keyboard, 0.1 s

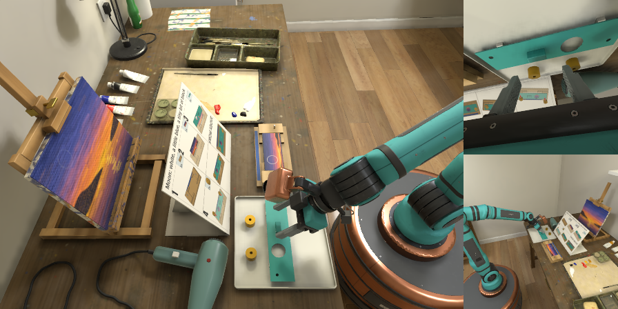R 96 700 345, -62 78 1, -1 0 -100, 66. Base. Camera 763, -3 78 62, 100 4 0

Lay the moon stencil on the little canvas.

> f5
